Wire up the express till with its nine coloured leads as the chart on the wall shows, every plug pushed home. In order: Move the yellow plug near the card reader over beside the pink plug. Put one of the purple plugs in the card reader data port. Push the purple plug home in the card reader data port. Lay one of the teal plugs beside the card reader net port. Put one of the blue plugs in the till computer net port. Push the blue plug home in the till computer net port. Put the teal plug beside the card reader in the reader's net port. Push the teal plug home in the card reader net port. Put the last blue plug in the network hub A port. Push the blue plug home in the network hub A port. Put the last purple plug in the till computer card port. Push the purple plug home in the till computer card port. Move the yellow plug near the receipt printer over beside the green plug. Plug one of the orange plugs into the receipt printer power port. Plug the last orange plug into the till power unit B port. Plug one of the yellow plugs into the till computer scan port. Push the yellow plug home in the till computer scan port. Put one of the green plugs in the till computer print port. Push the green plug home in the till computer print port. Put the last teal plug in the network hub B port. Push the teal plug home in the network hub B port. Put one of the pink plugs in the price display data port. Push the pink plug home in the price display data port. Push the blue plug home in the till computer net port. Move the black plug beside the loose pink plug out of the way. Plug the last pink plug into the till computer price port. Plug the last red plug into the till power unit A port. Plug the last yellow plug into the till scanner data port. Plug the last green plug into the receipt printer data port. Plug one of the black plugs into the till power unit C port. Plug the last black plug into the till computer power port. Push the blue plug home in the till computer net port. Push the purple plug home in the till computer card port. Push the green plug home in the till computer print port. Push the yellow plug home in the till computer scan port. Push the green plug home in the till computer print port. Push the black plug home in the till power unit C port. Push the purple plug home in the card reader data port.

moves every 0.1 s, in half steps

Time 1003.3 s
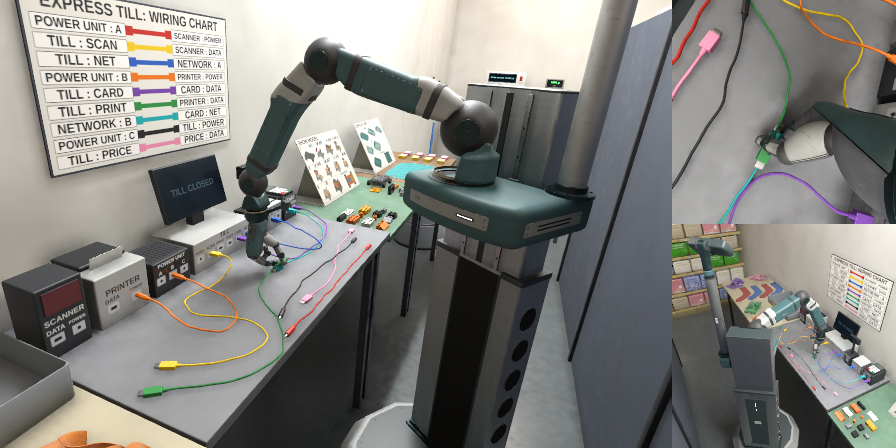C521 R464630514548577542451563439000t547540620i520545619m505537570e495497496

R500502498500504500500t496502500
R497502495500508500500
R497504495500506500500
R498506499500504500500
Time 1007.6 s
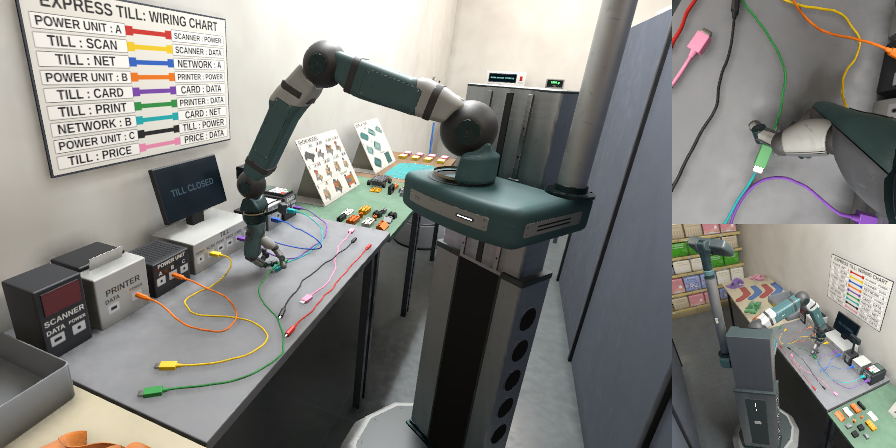C521 R463631513550577540449563442000t567544610i520540617m505537570e494499496

hold
Rt493501505i500503501
Rt487509504
hold
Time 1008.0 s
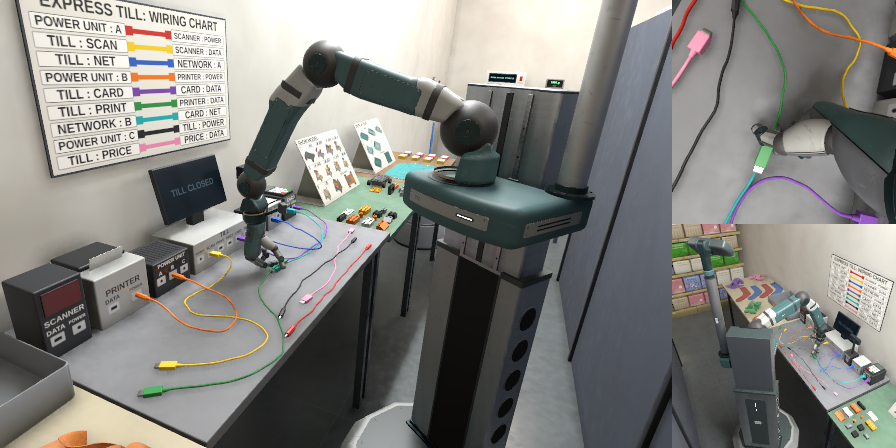C521 R463631513550577540449563442000t559548614i520542617m505537570e494499496

Rt492507500i501502501
hold
Ri502502500
Ri500501500
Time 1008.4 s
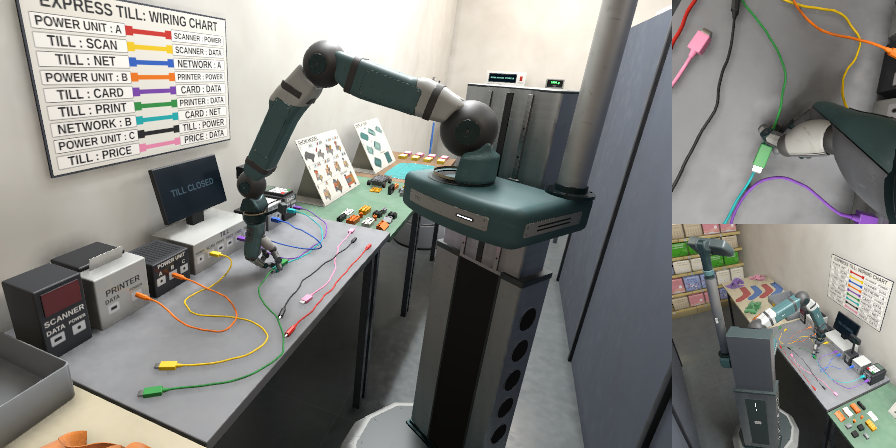C521 R463631513550577540449563442000t554553613i521544618m505537570e494499496

Ri499500500
Ri499499500
hold
hold
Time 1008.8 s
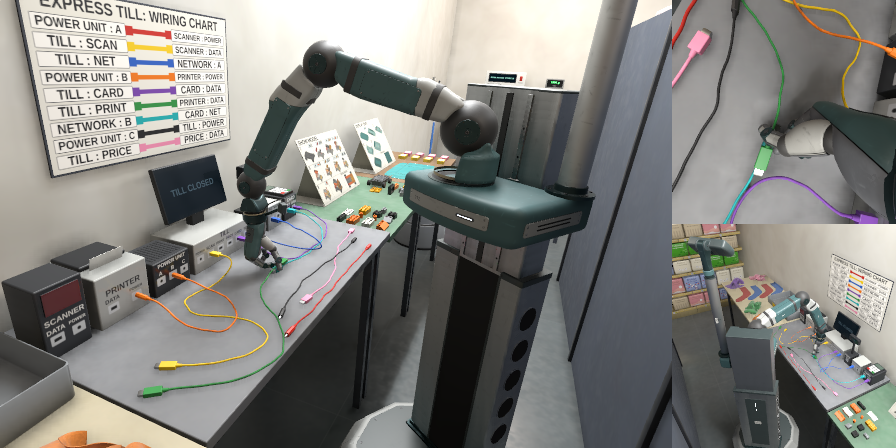C521 R463631513550577540449563442000t553553613i520543618m505537570e494499496

hold
Rt498500501
Rt501500500
Rt503500499
hold
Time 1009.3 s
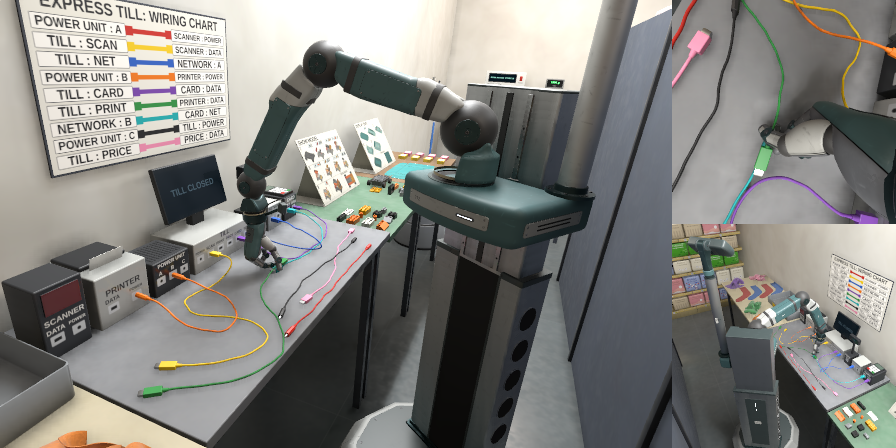C521 R463631513550577540449563442000t554553613i520543618m505537570e494499496

hold
hold
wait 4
R500500500500498502500
R500500500500496502500
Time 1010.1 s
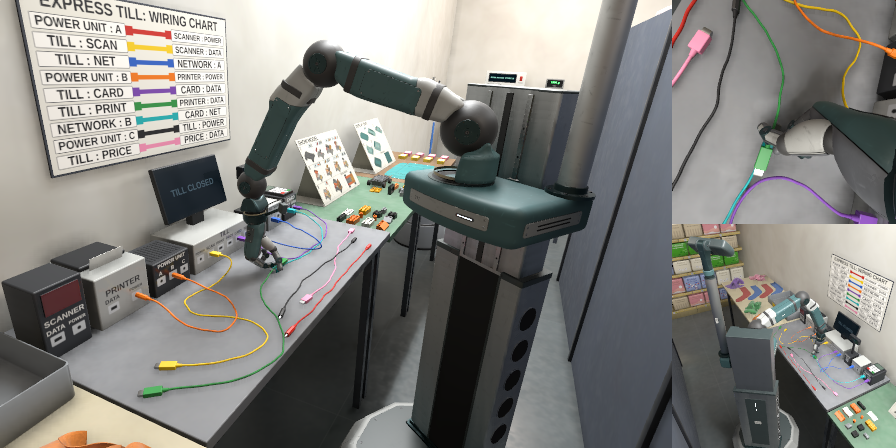C521 R463632513549577541449563441000t556553612i520543618m505537570e494499496

R500498500500494502500
R500498500500494502500
R500500500500494502500
R502500500500494502500
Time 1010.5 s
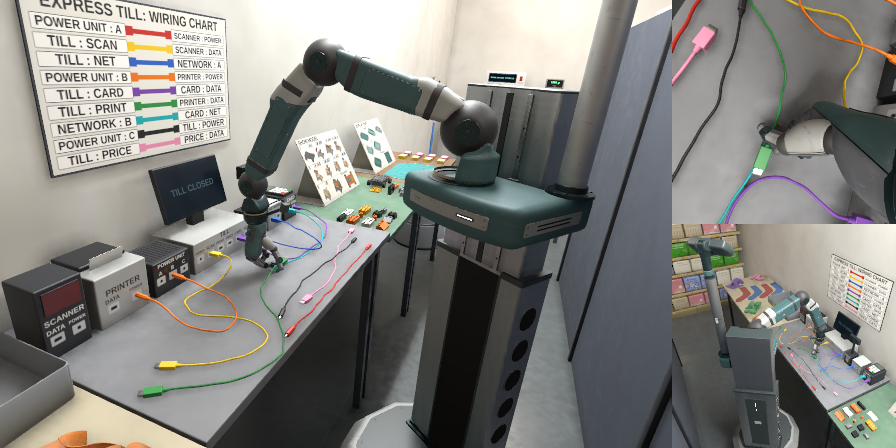C521 R463631514546578543451562439000t556553612i520543618m505537570e495498496

R502500500500494502500
R502500500500494502500
R500500500500494502500
R500500500500494502500
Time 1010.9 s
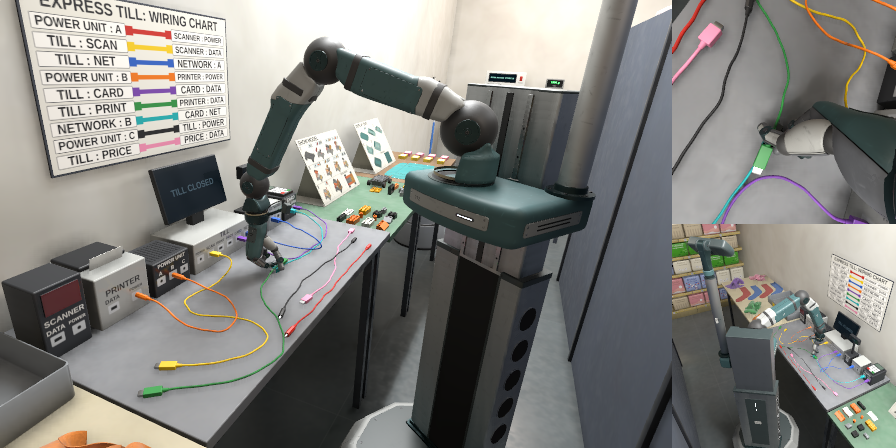C521 R463631514543579545452562437000t556553612i520543618m505537570e495497496

R502500500500494502500
hold
R500500500500496502500
R500500502500494502500
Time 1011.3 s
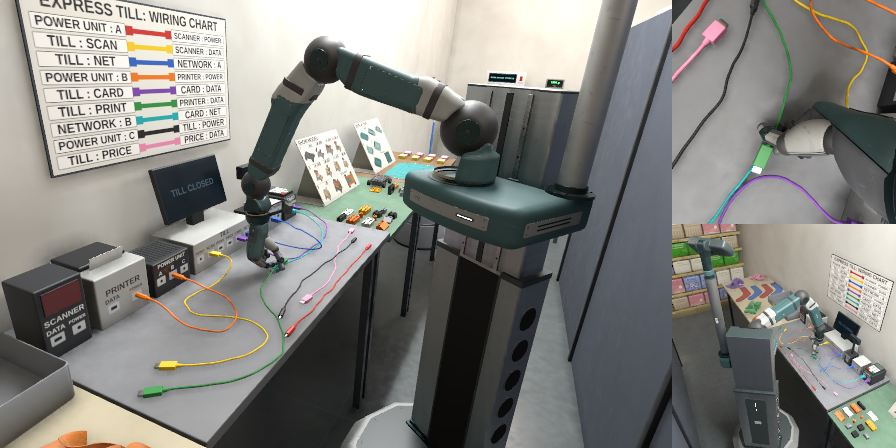C521 R463632514540579547454561436000t556553612i520543618m505537570e495497495

R502498501500494502500
R502498500500494502500
R500500500500494502500
R500500500500494502500
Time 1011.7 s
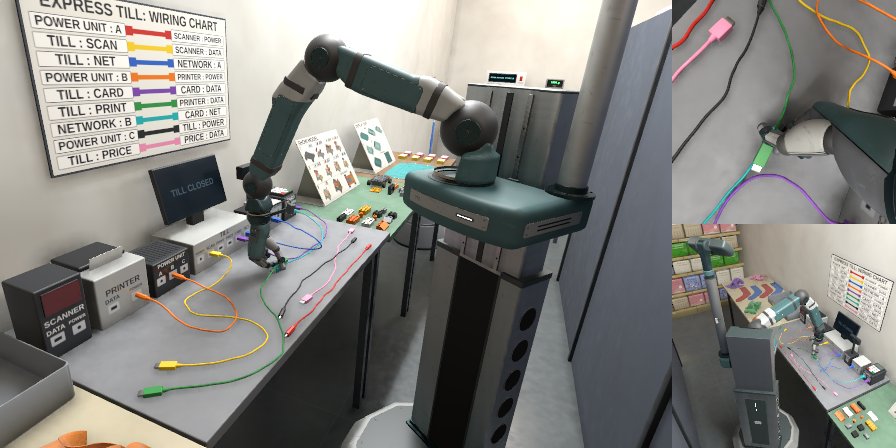C521 R463631514536579549456561434000t556553612i520543618m505537570e495496495

R500500500500494500500
R502500500500494500500
R502500500500494502500
R500500500500494502500
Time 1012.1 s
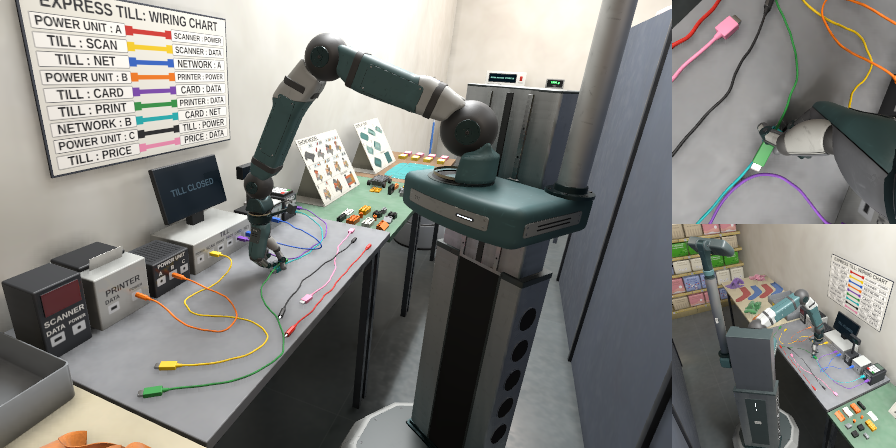C521 R463631514534580550458561432000t556553612i520543618m505537570e495495495

R500500500500494502500
R500500500500494502500
R502500501500496502500
R503500505500496502500
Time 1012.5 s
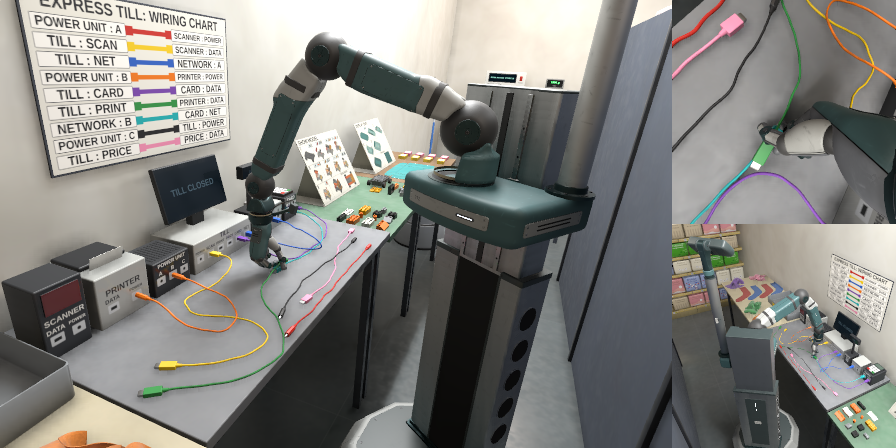C521 R463631514531580552460560431000t556553612i520543618m505537570e496495495

R505500511
R508500515
R510500514
R507498511
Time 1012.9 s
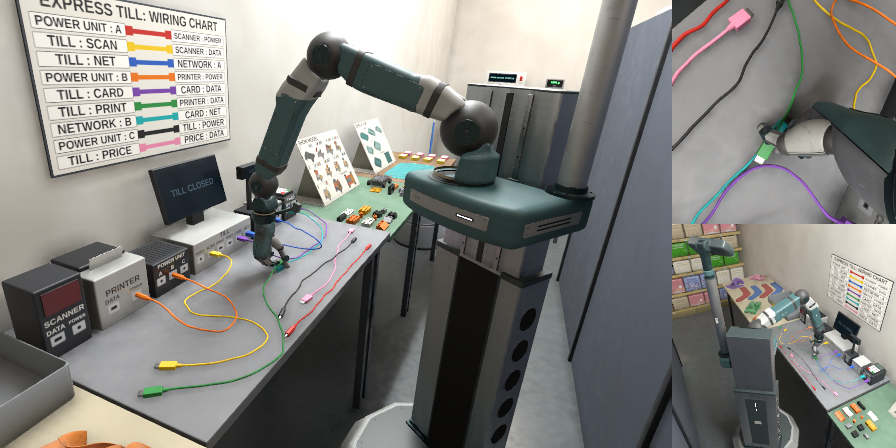C521 R465631517530580552461560431000t556553612i520543618m505537570e496494497

R503498505
R500500502
hold
hold
Rt494500502
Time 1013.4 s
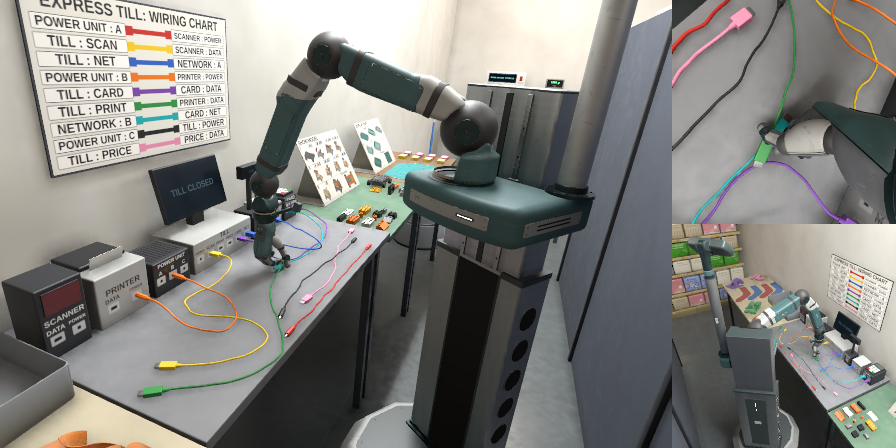C521 R465631518530580552461560431000t556553612i520543618m505537570e497494497

Rt504501498
hold
Rt506501497
Rt503500499
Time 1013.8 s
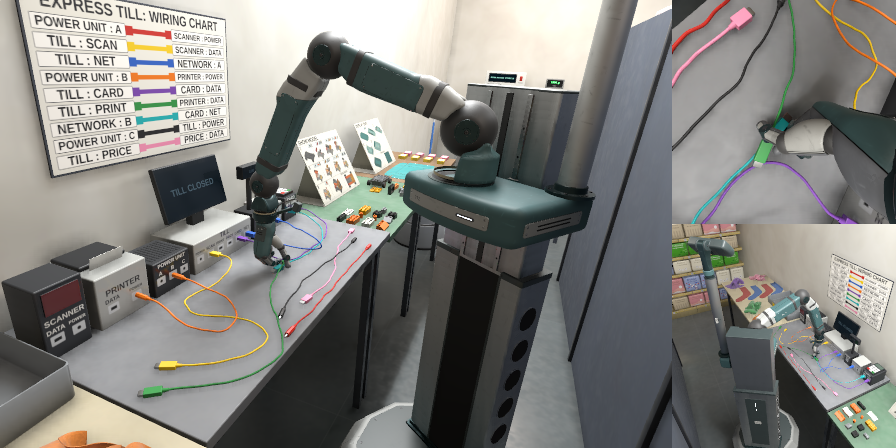C521 R465631518530580552461560431000t559554611i520543618m505537570e497494497

hold
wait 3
R502500501
R504502501500498500500
R504502501
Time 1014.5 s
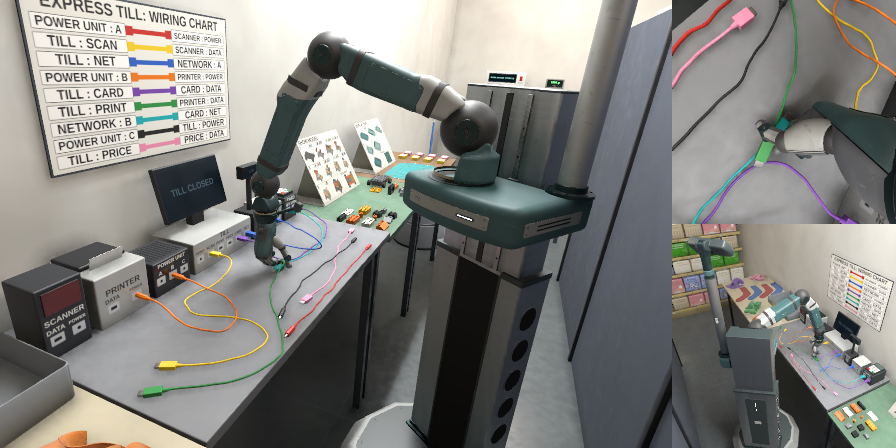C521 R465632518529580553461560430000t561554610i520543618m505537570e497494498

R504500501500498500500
R504500501500498500500
R503500503500496500500
R501500504
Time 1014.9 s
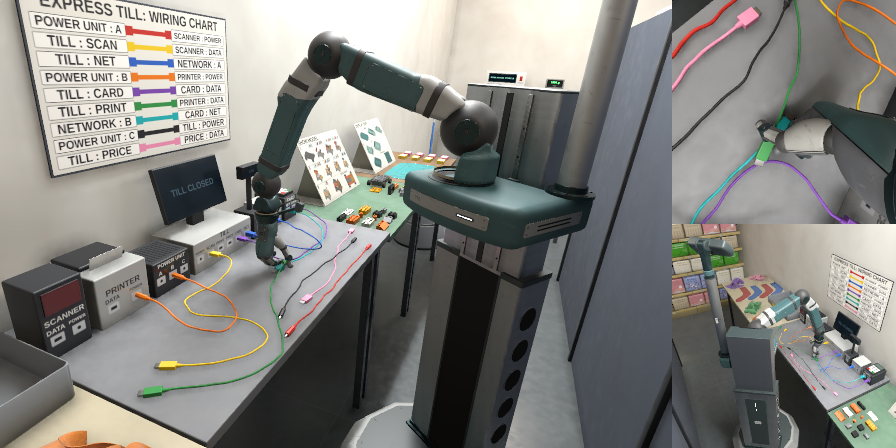C521 R466632518528580553463560429000t561554610i520543618m505537570e497494498

R501500504500496500500
R501500506
R501500506500496500500
R501500504
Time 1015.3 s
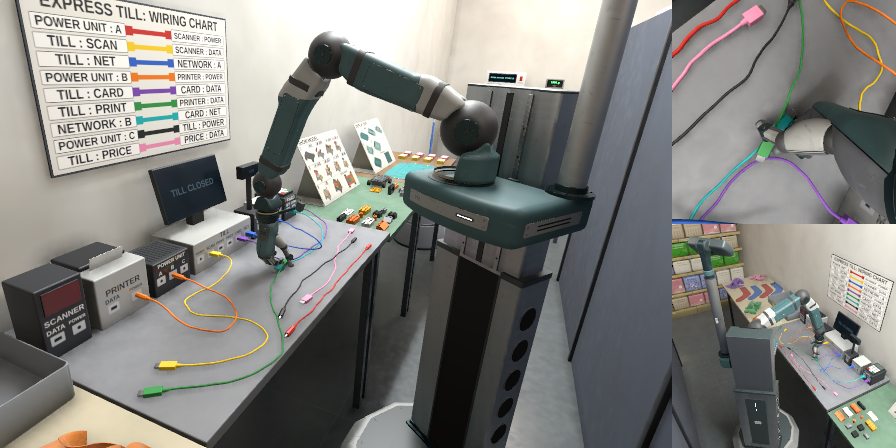C521 R466632519527580554465560428000t561554610i520543618m505537570e497494498

R501500504500498500500
R500500502500498500500
R500500502500496500500
hold
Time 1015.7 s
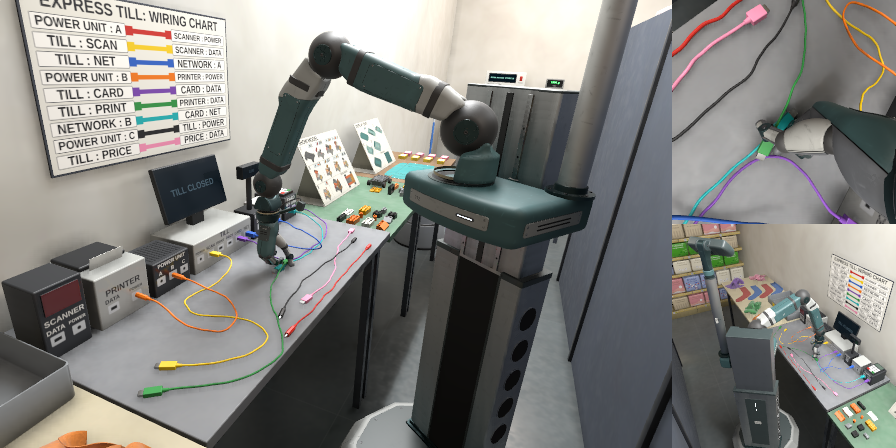C521 R466632520526580554466560428000t561554610i520543618m505537570e497494499

R502500500500498500500
hold
R500500500500498500500
hold
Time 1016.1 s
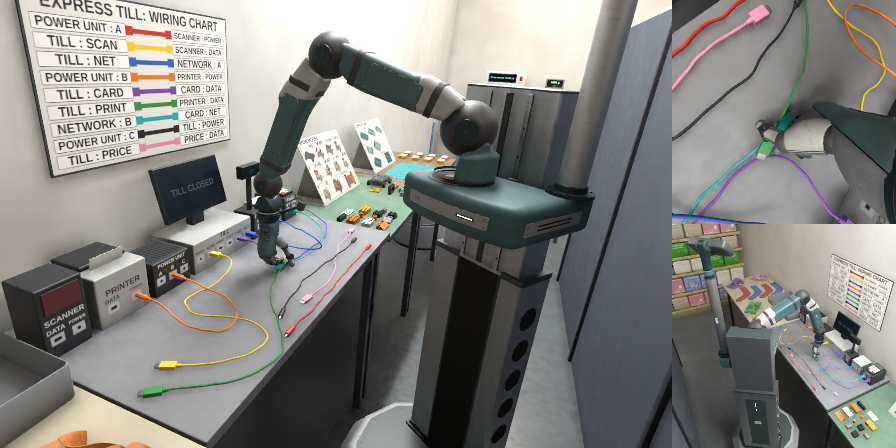C521 R466632520525580555467560427000t561554610i520543618m505537570e497494499

R500500500500498500500
R500500502500498500500
R500500502500498500500
R502500500500498500500
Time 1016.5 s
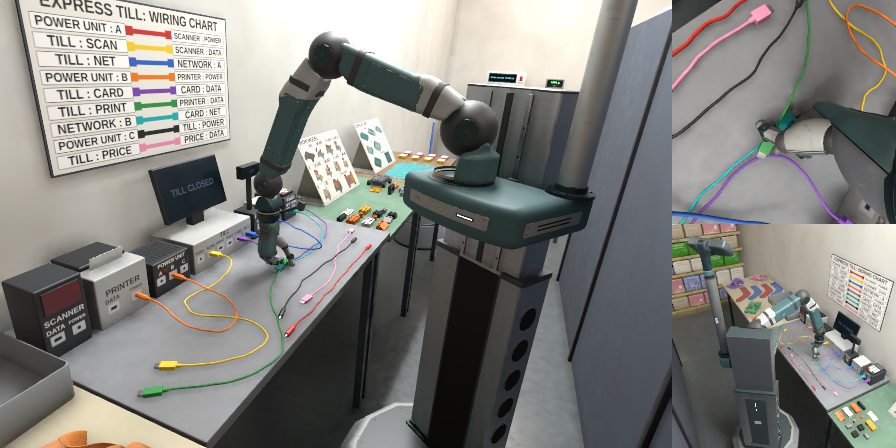C521 R466632520524580555468560427000t561554610i520543618m505537570e497494499

R502500500500496500500
hold
R500500500500498500500
hold
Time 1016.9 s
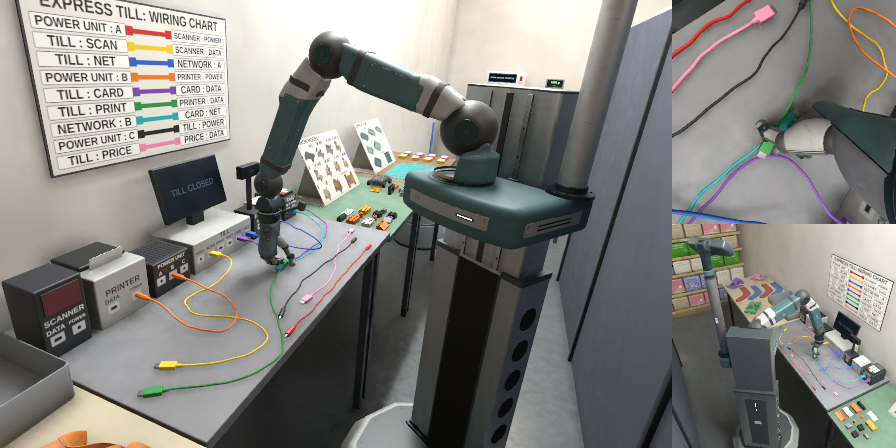C521 R466632520523580556469560426000t561554610i520543618m505537570e497494499

R500500500500498500500
hold
R500500502500498500500
hold
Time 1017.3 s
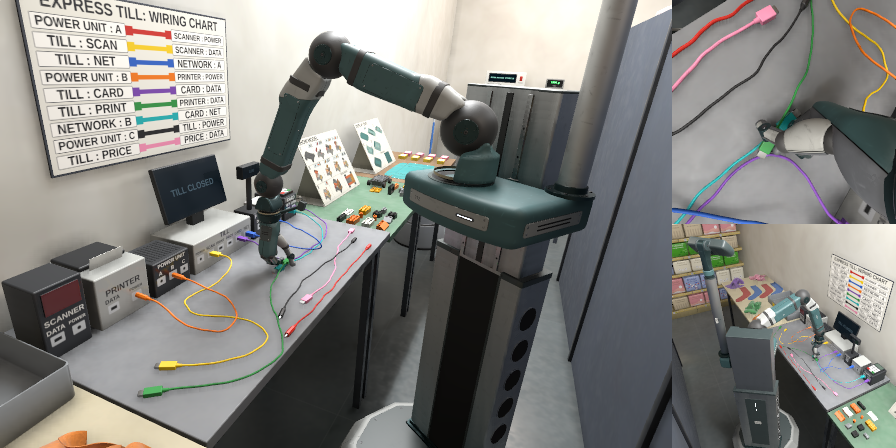C521 R466632520522580556470560426000t561554610i520543618m505537570e497494499

R500500500500498500500
R500500500500496500500
hold
hold
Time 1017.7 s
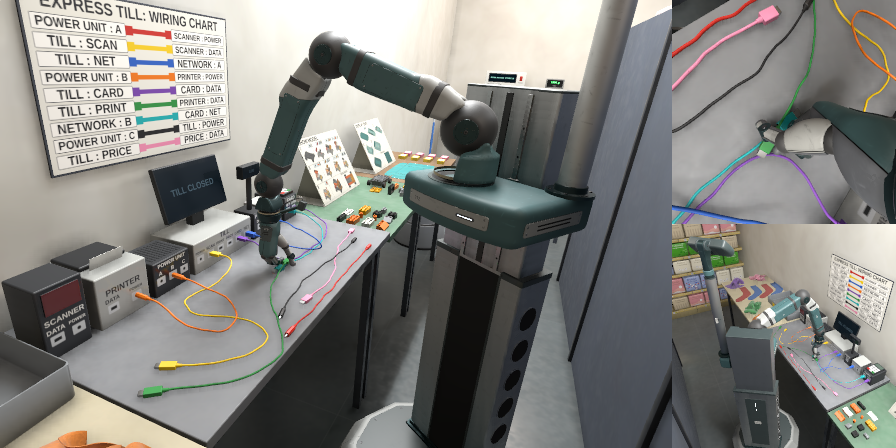C521 R466632520521580556472560425000t561554610i520543618m505537570e497494499

R505498503t500498501
R505498505
Rt500498501
Rt500498501
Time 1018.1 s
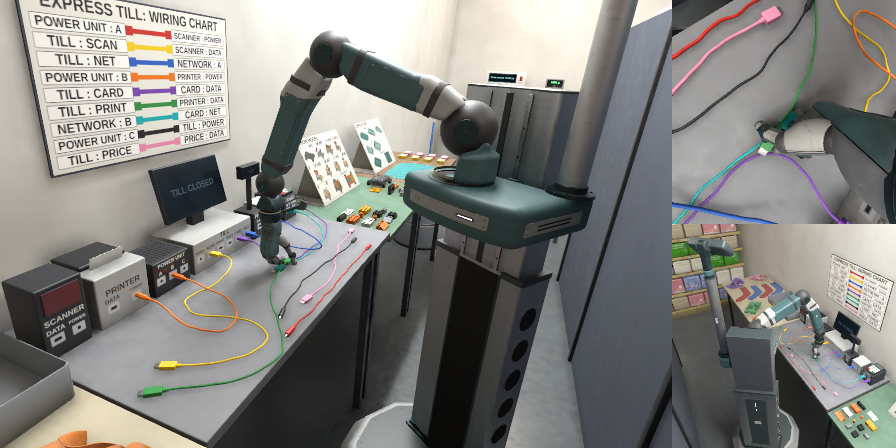C521 R467632521521580556472560425000t561552611i520543618m505537570e498494499

R500500500
hold
Rt492498504
hold
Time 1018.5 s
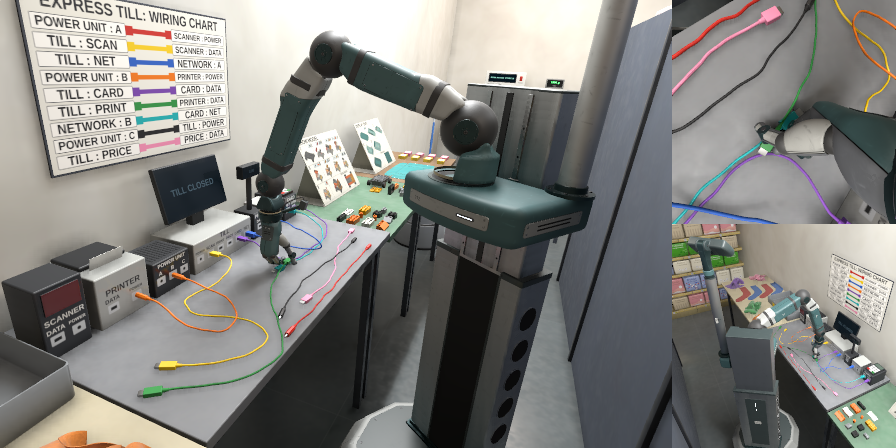C521 R467632521521580556472560425000t557550614i520543618m505537570e498494499

Rt492499504
Rt491499503
Rt491497503
Rt491495504
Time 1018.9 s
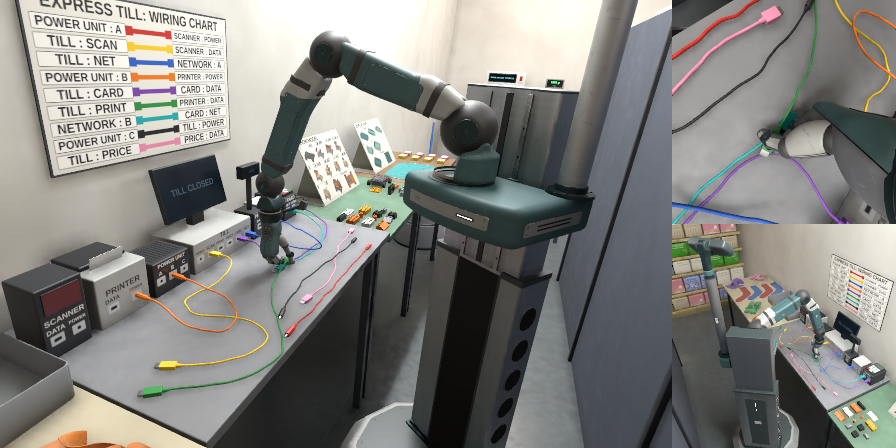C521 R467632521521580556472560425000t550548617i520543618m505537570e498494499

Rt491495504
Rt491495504
Rt491496503
hold
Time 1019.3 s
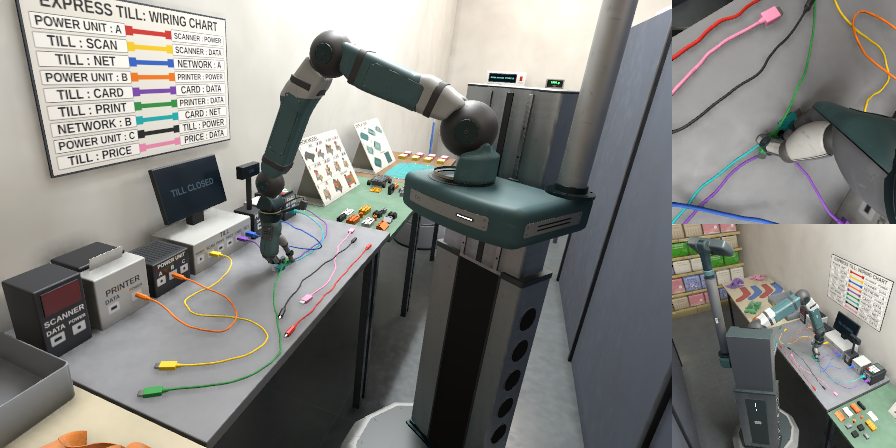C521 R467632521521580556472560425000t547542619i520543617m505537570e498494499

hold
Rt494509499
Rt494511498i501503501
Rt493511498i501504502
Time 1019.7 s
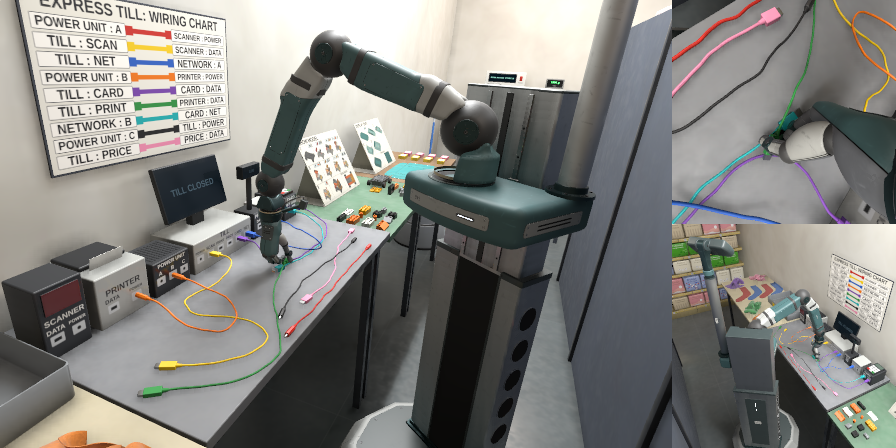C521 R467631521522580556472560425000t542545620i520541616m505537570e498493499

Rt493511498i501506504
Rt493511497i500506503
Rt493510497
hold
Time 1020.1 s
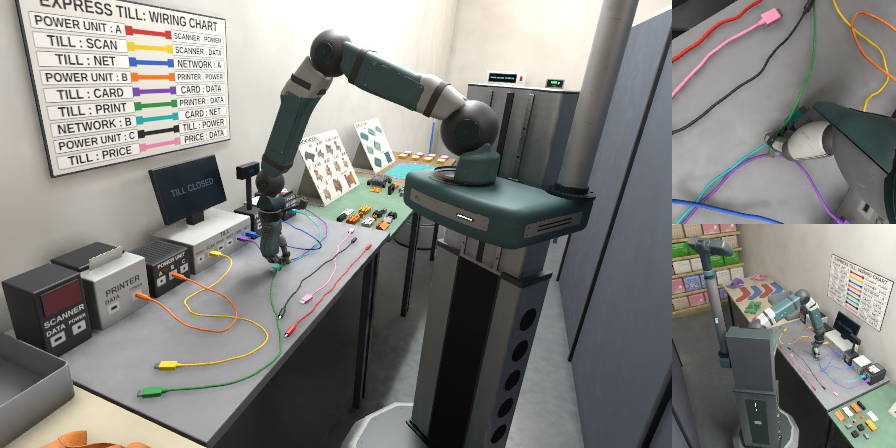C521 R467631521522580556472560425000t537553618i520540616m505537570e498493499

hold
hold
hold
hold
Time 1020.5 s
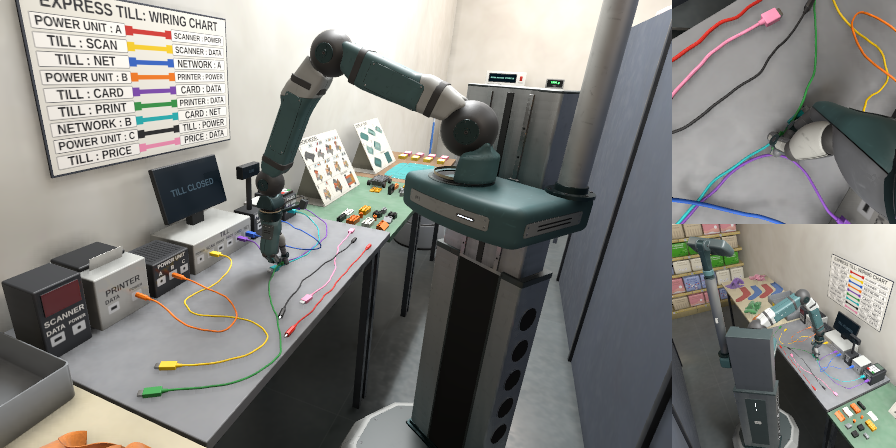C521 R467631521521580556472560425000t536556617i520540615m505537570e498493499

hold
hold
Rt495496502i500503502
Rt499495502
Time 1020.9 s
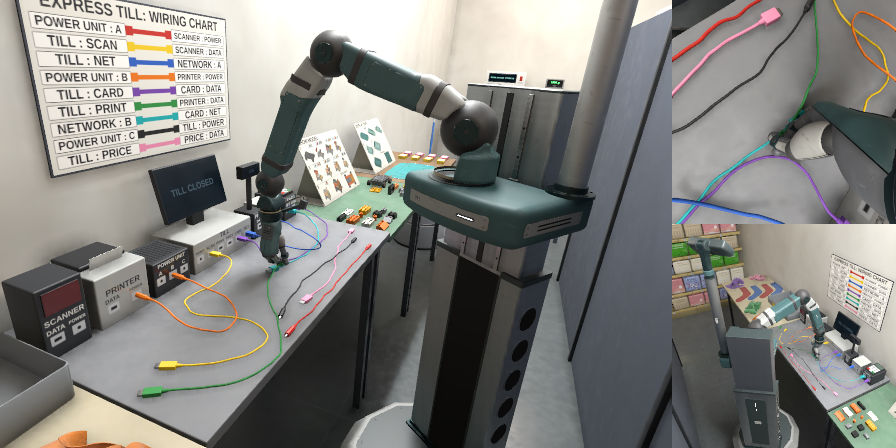C521 R467631521521580556472560425000t535555617i520541616m505537570e498493499

Ri501504503
Rt499495502i501506504
Rt500497501
hold
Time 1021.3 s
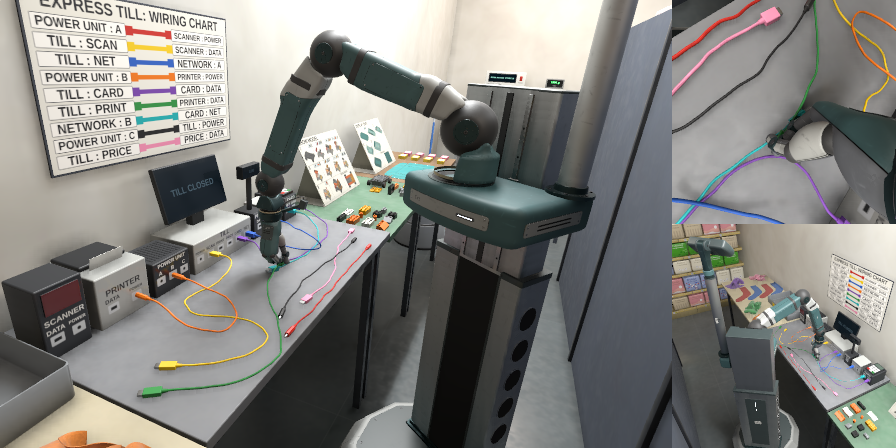C521 R467631521521580556472560425000t536552618i520541617m505537570e498493499

hold
Rt500499500
Ri500505502
Rt500501500
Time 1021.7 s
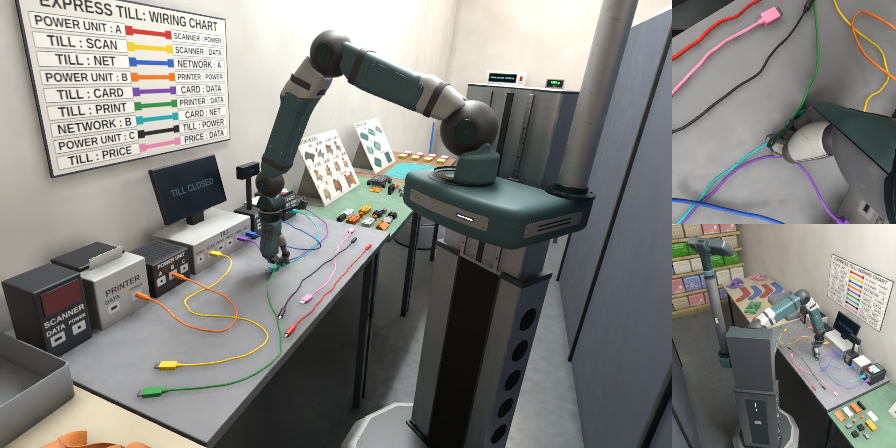C521 R467631521521580556472560425000t536551618i520541617m505537570e498493499

Rt500502499i500504501
Ri500505502
R500502500t509500498i501508504
R500490500i501511505
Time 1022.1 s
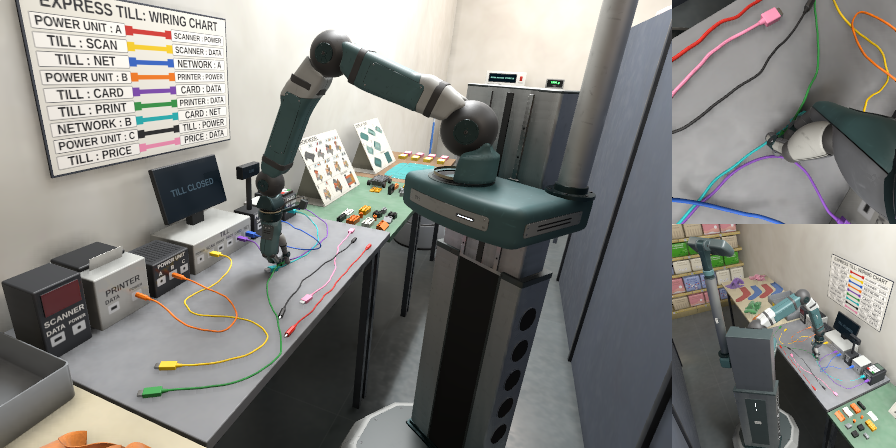C521 R467631521521580556472560425000t540553617i520542617m505537570e498493499

R500476500t508500499i502512507
R497472495500498500500t507500498i502510505
R492472485500494500500t506501498i500499500
R487472472500488500500t506501498i499493497
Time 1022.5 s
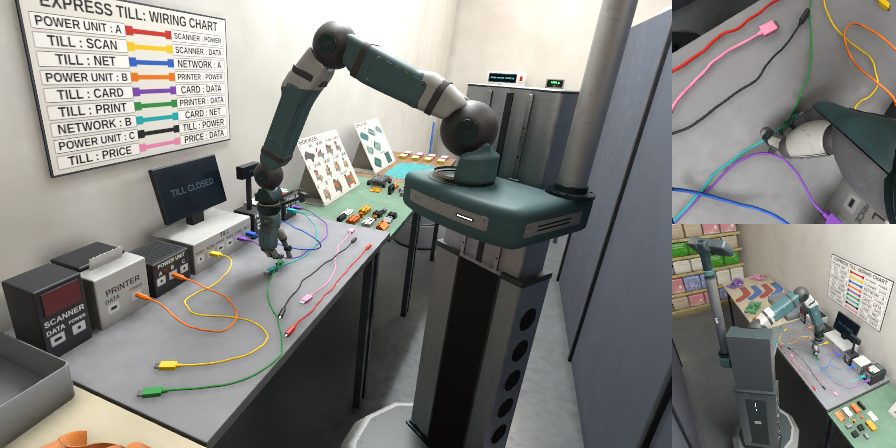C521 R466625519520580557474560424000t550553615i522551622m505537570e499489498

R481472464500484500500t506501498i499491496
R481474464500484500500i499494497
R482478468500486498500
R489488480
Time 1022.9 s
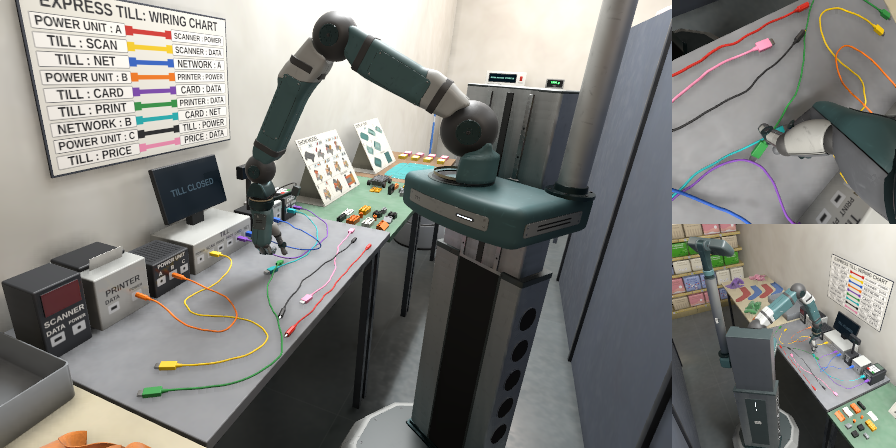C521 R462620512514580559482560422000t554553613i520544618m505537570e499485492

R497498495500498500500
hold
hold
Rt494499502i500501501
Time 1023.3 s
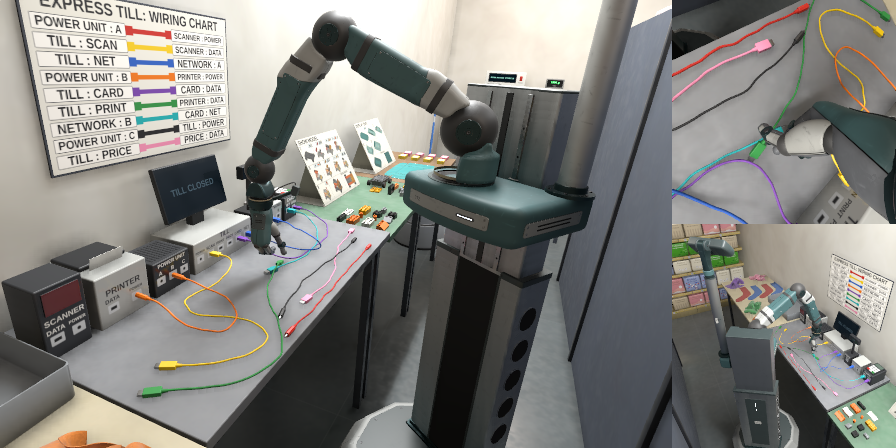C521 R461620512513580559483560422000t555553613i520544618m505537570e499485491

Rt499500500
Ri500501501
hold
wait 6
Rt504500498
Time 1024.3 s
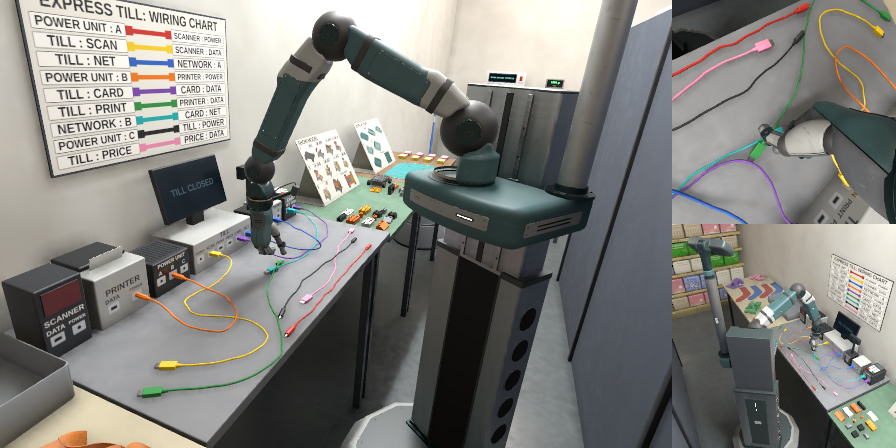C521 R461620512513580559483560422000t554553613i520545619m505537570e499485491

hold
hold
hold
hold
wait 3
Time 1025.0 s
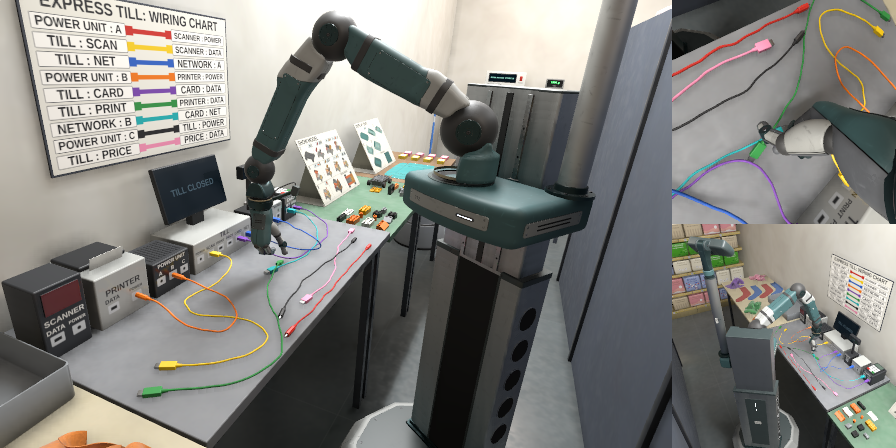C521 R461620512513580559483560422000t558553611i520545619m505537570e499485491

R499512513499508496500
R499526527499516494500
R498534533498520492500
R498536533498520492500
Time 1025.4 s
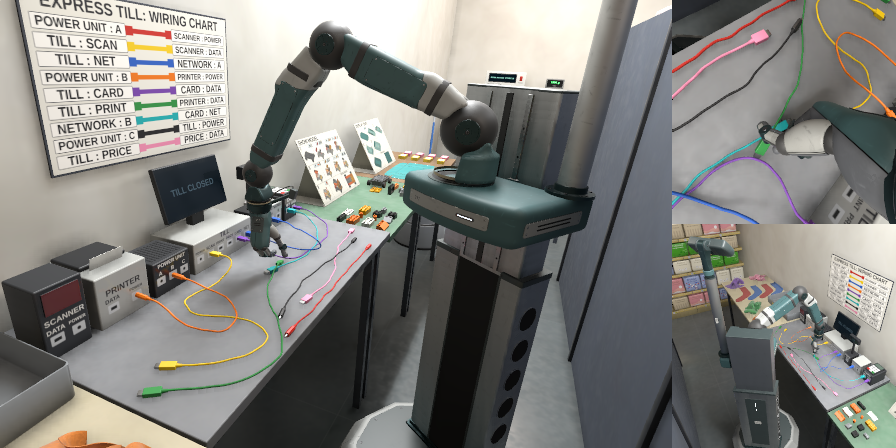C521 R462624516522580556478560423000t558553611i520545619m505537570e497490495

R498534523499514494500
R500530515500508498500
R501524504
R500518500
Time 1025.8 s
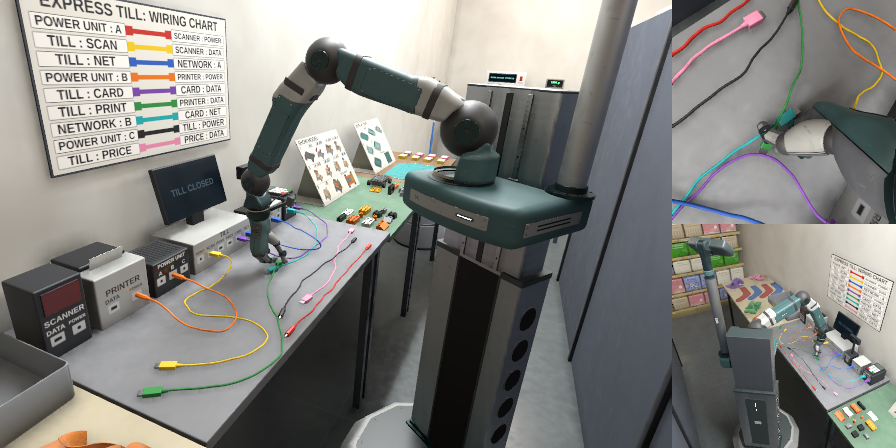C521 R462630520528580554474560425000t558553611i520545619m505537570e495497498

R502514500
R502512500
R502506500500500500500
hold
